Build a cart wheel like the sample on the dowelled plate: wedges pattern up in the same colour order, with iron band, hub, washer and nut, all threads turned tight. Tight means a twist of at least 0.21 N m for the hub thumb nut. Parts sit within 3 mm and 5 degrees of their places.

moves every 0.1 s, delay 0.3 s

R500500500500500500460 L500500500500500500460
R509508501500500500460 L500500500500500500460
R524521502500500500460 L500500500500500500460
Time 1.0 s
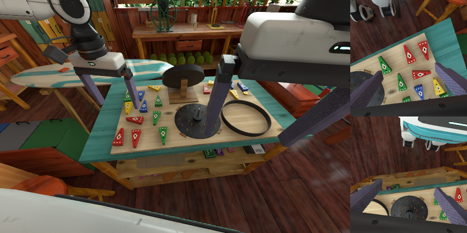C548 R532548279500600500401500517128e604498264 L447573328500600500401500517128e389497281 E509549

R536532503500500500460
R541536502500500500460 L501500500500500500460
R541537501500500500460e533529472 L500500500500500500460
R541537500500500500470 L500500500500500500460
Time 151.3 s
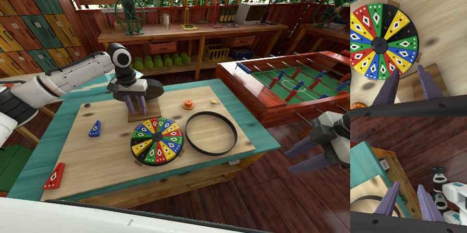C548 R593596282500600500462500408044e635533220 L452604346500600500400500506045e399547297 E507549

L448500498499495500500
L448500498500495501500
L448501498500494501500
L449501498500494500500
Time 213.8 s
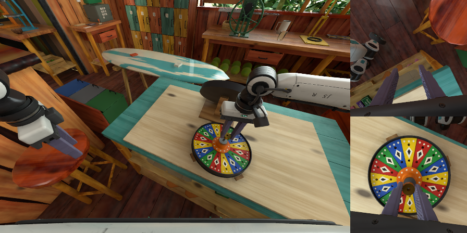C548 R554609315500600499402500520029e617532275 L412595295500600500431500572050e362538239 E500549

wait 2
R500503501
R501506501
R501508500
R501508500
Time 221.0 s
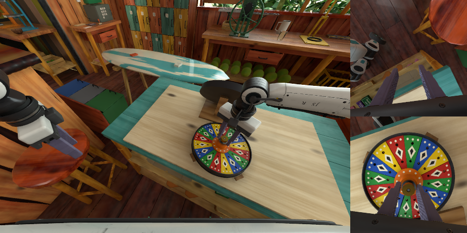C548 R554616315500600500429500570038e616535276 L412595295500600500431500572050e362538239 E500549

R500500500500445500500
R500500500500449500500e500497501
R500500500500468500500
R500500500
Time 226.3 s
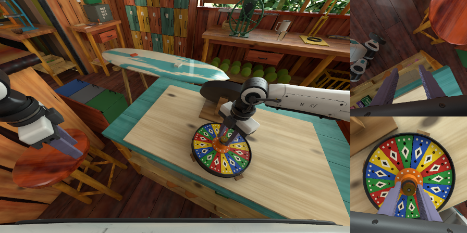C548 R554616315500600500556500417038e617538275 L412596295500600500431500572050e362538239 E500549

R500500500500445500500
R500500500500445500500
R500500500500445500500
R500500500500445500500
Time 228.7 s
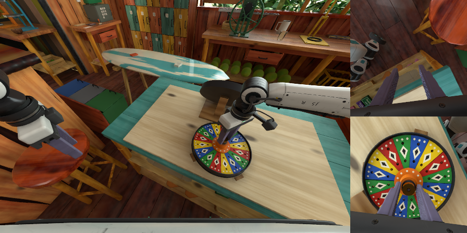C548 R554616315500600500410500457038e616535276 L412595295500600500431500572050e362538239 E500549

hold
hold
hold
R500500500500504500500
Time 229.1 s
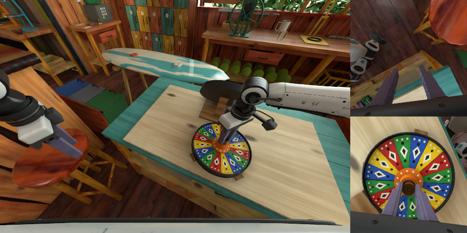C548 R554616315500600500410500457029e616535276 L412595295500600500431500572050e362538239 E500549

R500500500500523500500e501498500
R500500500500544500500
R500500500500553500500
R500500500500555500500e502500499
R500500500500555500500
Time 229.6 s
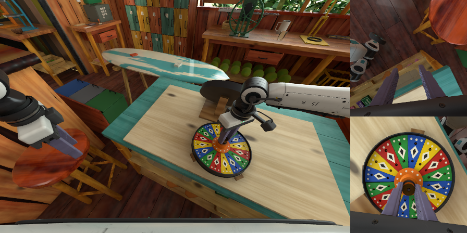C548 R554616315500600500404500471028e616535276 L412595295500600500431500572050e362538239 E500549

R500500500500555500500
R500500500500555500500
R500500500500555500500e499499501
R500500500500555500500
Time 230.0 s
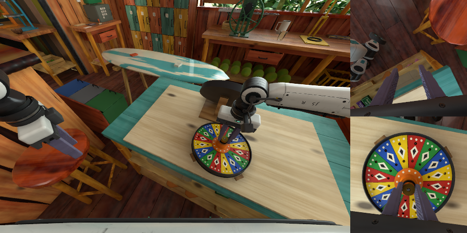C548 R554616315500600500413500550028e616535276 L412595295500600500431500572050e362538239 E500549

R500500500500556500500
R500500500500556500500
R500500500500555500500
R500500500500555500500e500500500
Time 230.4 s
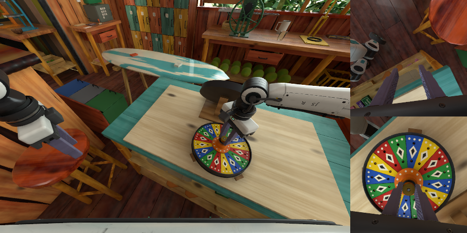C548 R554616315500600500478500598028e616535276 L412595295500600500431500572050e362538239 E500549

R500500501500555500500
R500500501500555500500
R500500501500555500500e499499501
R500500501500555500500
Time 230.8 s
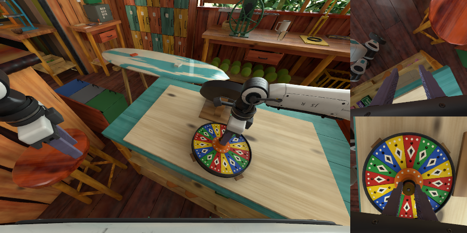C548 R554616315500600500558500581028e617536275 L412595295500600500431500572050e362538239 E500549

R500500501500556500500
R500499501500556500500
R500499501500555500500
R500499501500555500500e500501500
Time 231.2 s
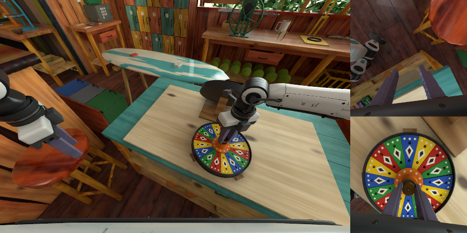C548 R554616315500600500599500512028e617536275 L412595295500600500431500572050e362538239 E500549

R500499501500555500500
R500499501500555500500
R500499501500555500500e499499501
R501499501500556500500
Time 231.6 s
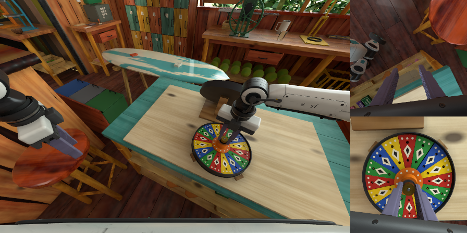C548 R554616315500600500575500434028e617538275 L412595295500600500431500572050e362538239 E500549

R501499500500552500500
R501499500500532500500
R500499500500511500500
hold
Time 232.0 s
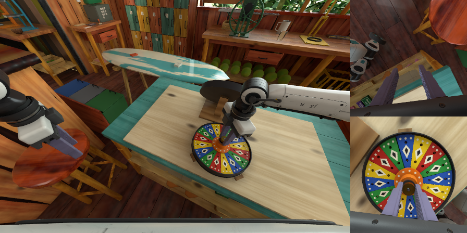C548 R554616315500600500502500400028e617538275 L412595295500600500431500572050e362538239 E500549

hold
hold
hold
R501499500
R501498500
hold
hold
R501498500500500500510
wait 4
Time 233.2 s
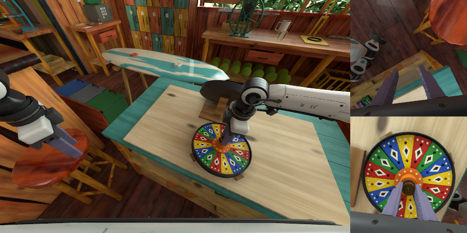C548 R554616315500600500474500404028e617539275 L412595295500600500431500572050e362538239 E500549

hold
R500500499500488500500
R500500499500465500500
R500500500500450500500e498496502
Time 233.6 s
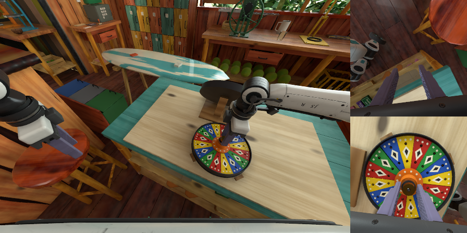C548 R554616315500600500474500404038e617539275 L412595295500600500431500572050e362538239 E500549

R499501500500446500500
R499500500500445500500
R500500500500445500500
R500500500500445500500
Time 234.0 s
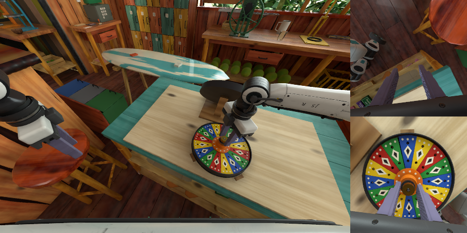C548 R554616315500600500527500404038e617538275 L412595295500600500431500572050e362538239 E500549

R500500500500445500500e499497501
R500500500500445500500
R500500500500445500500
R500500500500445500500
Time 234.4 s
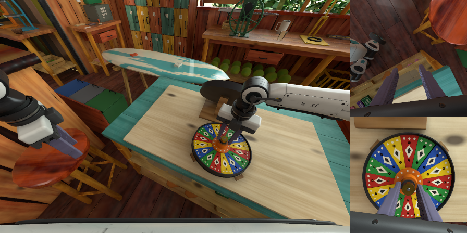C548 R554616315500600500590500456038e617538275 L412595295500600500431500572050e362538239 E500549

R500500500500444500500e501495500
R500500500500444500500
R500500500500445500500
R500500500500445500500
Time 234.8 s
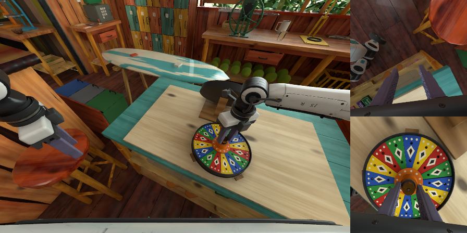C548 R554616315500600500593500537038e616537275 L412596295500600500431500572050e362538239 E500549

R501500500500445500500
R501500500500445500500
R500500500500445500500e501495500
R500500500500445500500
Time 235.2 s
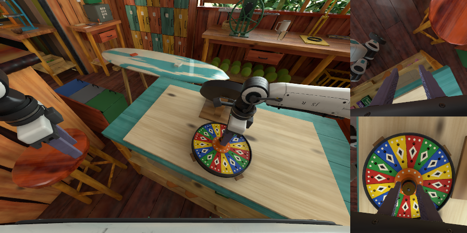C548 R554615315500600500535500594038e616536276 L412595295500600500431500572050e362538239 E500549

R499500500500445500500
R500500500499445500500
R500500500500445500500
R500500500500445500500
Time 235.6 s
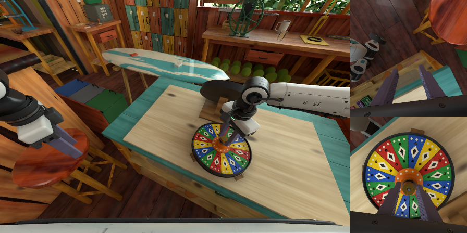C548 R554616315500600500454500589038e617535275 L412595295500600500431500572050e362538239 E500549

R500500500500445500500e500497501
R500500500500445500500
R500500500500445500500
R500500500500457500500
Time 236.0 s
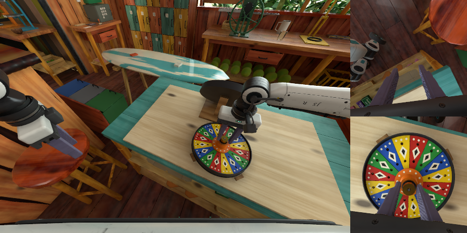C548 R554616315500600500403500525038e617535275 L412595295500600500431500572050e362538239 E500549

R500500500500479500500
hold
hold
R500500500500501500461
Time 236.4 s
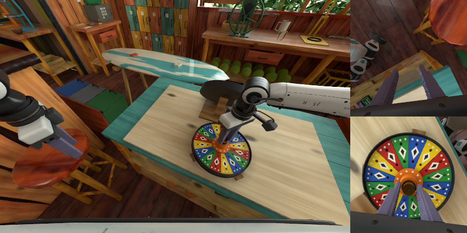C548 R554616315500600500409500458038e617535275 L412595295500600500431500572050e362538239 E500549

hold
hold
hold
hold
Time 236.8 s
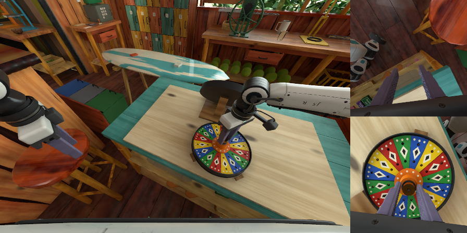C548 R554616315500600500410500457037e617535275 L412595295500600500431500572050e362538239 E500549

hold
R500500500500512500500
R500500500500534500500e500499501
R500500500500550500500
R500500500500555500500
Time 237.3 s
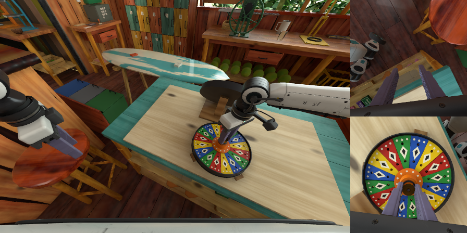C548 R554616315500600500409500459028e617535275 L412595295500600500431500572050e362538239 E500549

R500500500500555500500e500499501
R501500500500555500500
R501500500500555500500
R501500500499555500500
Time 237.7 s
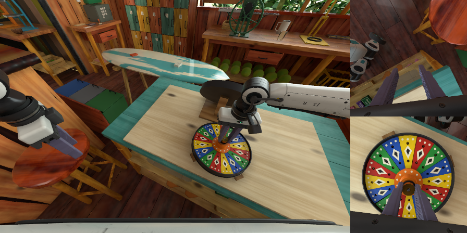C548 R554616315500600500405500531028e617535275 L412595295500600500431500572050e362538239 E500549

R501500500499555500500
R501500500500556500500e500499500
R501500500500556499500
R501499500500555499500
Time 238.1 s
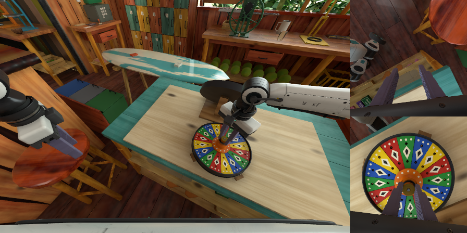C548 R554616315499600500458500591028e617536275 L412595295500600500431500572050e362538239 E500549

R501499500500555500500
R501499500500555500500
R501499500500555500500e500500500
R501499500500555500500
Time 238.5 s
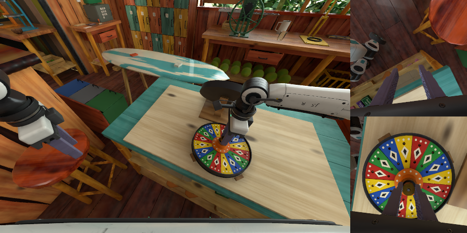C548 R554616315500600500540500592028e617536275 L412596295500600500431500572050e362538239 E500549

R500499500500555500500
R500499500500556500500e499499501
R500499500500556500500
R500499501500555500500
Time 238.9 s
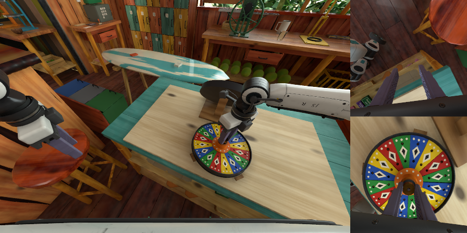C548 R554616315500600500595500532027e617537275 L412595295500600500431500572050e362538239 E500549

R501499500500555500500
R501499500500555500500e500498500
R501499500500555500500
R501499500500555500500
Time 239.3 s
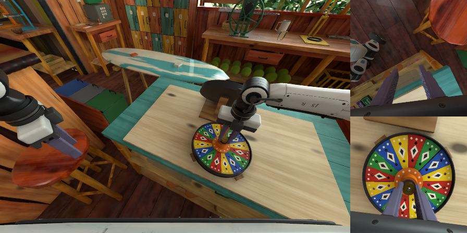C548 R554616315500600500587500451027e617537275 L412595295500600500431500572050e362538239 E500549

R501499500500556500500
R501499500500556500500
R501499500500543500500
R501499500500520500500
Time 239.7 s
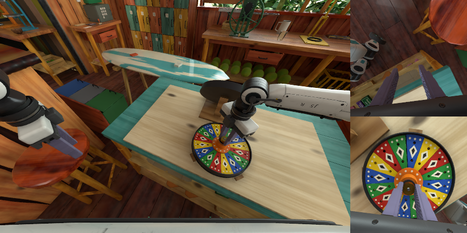C548 R554616315500600500523500403027e617538275 L412595295500600500431500572050e362538239 E500549

R501499500500505500500
hold
hold
R501499500500500500511
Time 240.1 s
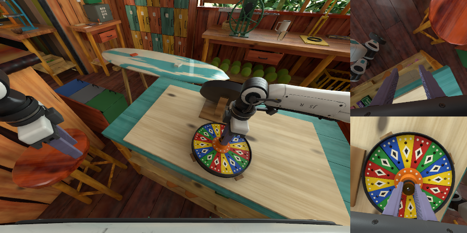C548 R554616315500600500474500404027e617539275 L412595295500600500431500572050e362538239 E500549

hold
hold
hold
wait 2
R500500500500487500500
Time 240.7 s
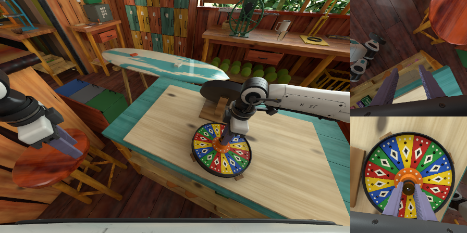C548 R554616315500600500473500404030e617539275 L412595295500600500431500572050e362538239 E500549

R500500500500465500500e499496501
R500500500500450500500
R499500500500445500500
R500501499500445500500
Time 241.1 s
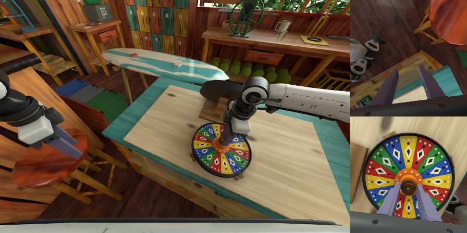C548 R554616315500600500488500401038e617539275 L412595295500600500431500572050e362538239 E500549

R500500500500445500500
R500500500500445500500e501495500
R500500500500445500500
R500499500500445500500
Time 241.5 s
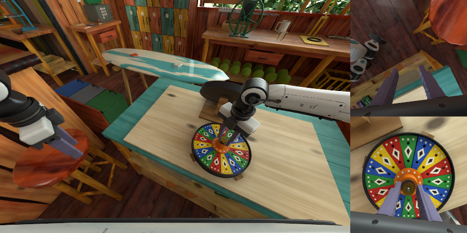C548 R554616315500600500564500423038e617539275 L412596295500600500431500572050e362538239 E500549

R500499500500445500500
R500500500500445500500
R500500500500445500500e499497501
R500500500500445500500
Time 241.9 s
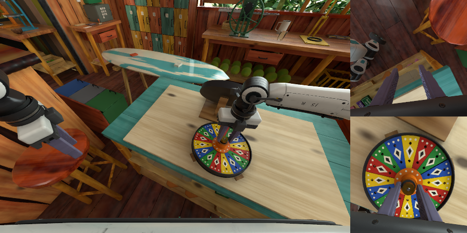C548 R554615315500600500600500496038e617537275 L412595295500600500431500572050e362538239 E500549

R500500500500445501500
R500500500500445500500
R500500500500445500500e499497501
R500500500500444500500
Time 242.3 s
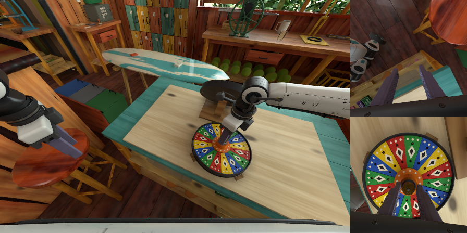C548 R554615315500600500570500571038e617536275 L412595295500600500431500572050e362538239 E500549

R500500500500444500500
R500500500500445500500
R500500500500445500500
R500500500500445500500e500496501
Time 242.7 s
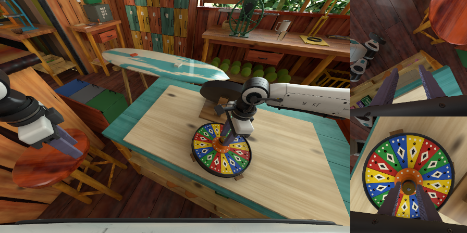C548 R554616315500600500494500600038e617536275 L412595295500600500431500572050e362538239 E500549

R500500500500445500500
R500500500500445500500
R500500500500445500500
R500500500500445500500
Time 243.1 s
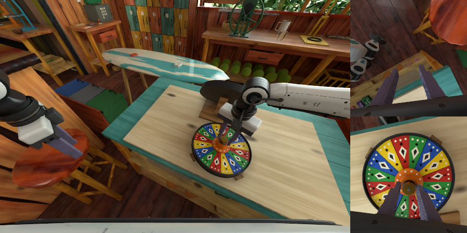C548 R554616315500600500422500562038e617535275 L412595295500600500431500572050e362538239 E500549

R500500500500445500500e500497501
R500500500500457500500
R500500500500480499500
R500500500500495499500
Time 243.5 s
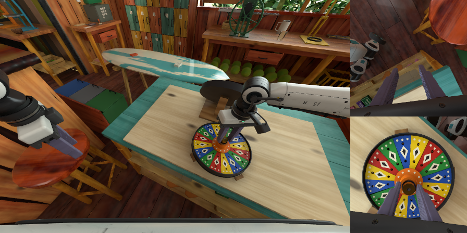C548 R554616315499600500401499484038e617535275 L412595295500600500431500572050e362538239 E500549

hold
R500500500500500500462
hold
hold
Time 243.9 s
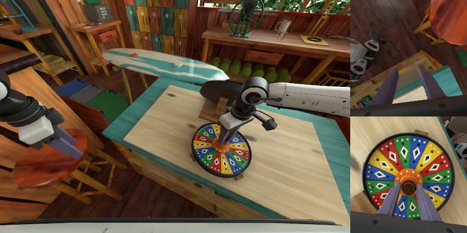C548 R554616315500600500410500456038e616535276 L412596295500600500431500572050e362538239 E500549

hold
hold
hold
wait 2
R500500500500512500500
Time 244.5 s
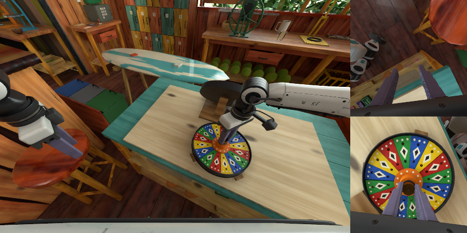C548 R554616315500600500410500456027e616535276 L412596295500600500431500572050e362538239 E500549

R500500500500532500500
R500500500500546500500
R500500500500551500500e502499500
R500500500500551500500
R500500500500551500500
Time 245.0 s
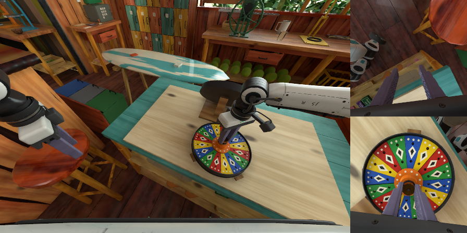C548 R554616315500600500403500478027e616535276 L412596295500600500431500572050e362538239 E500549

R501500500500551500500
R501500500500551500500
R501500500500551500500e500499500
R501500500500551500500
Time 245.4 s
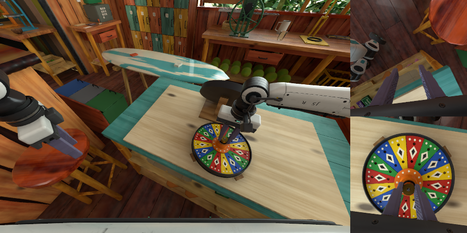C548 R554616315500600500414500552027e616535276 L412595295500600500431500572050e362538239 E500549

R501500500500551500500
R501500500500551500500
R501500500500551499500
R501499500500551500500e499497501
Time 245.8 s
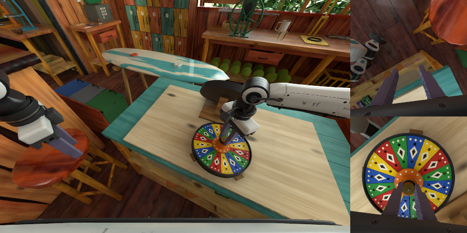C548 R554616315500600500475500597027e617535275 L412595295500600500431500572050e362538239 E500549

R501499500500551500500
R501499500500551500500
R501499500500551500500
R501499500499551500500
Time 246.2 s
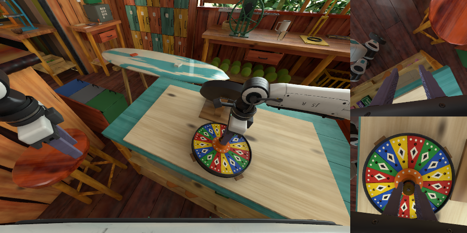C548 R554616315500600500549500587027e617536275 L412595295500600500431500572050e362538239 E500549

R501499500499551500500
R501499499500552500500e500498500
R500499499500552500500
R500499499499551500500
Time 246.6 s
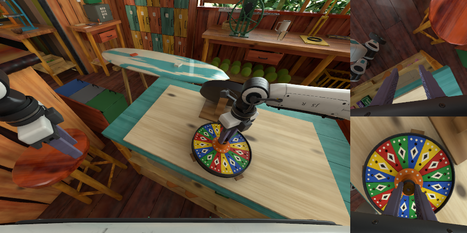C548 R554616315500600500596500528027e617537275 L412595295500600500431500572050e362538239 E500549

R500499500500539500500
R500499500500519500500
hold
hold
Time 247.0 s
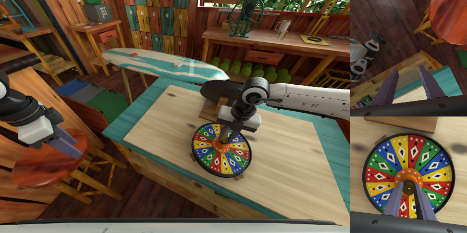C548 R554616315500600500588500453027e617537275 L412595295500600500431500572050e362538239 E500549

R500499499500517500500
R500499499500534500500
R500499500500539500500
R500499500500537500500e499498501
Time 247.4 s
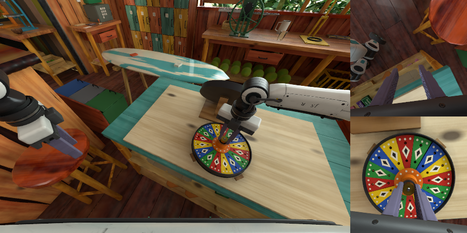C548 R554616315500600500579500439027e617537275 L412595295500600500431500572050e362538239 E500549

R500499500500524500500
hold
hold
hold
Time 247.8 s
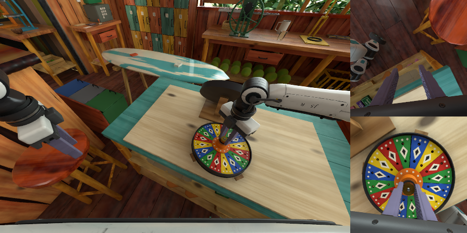C548 R554616315500600500538500407027e617538275 L412595295500600500431500572050e362538239 E500549

R500499500500501500518
hold
hold
hold
R500495499
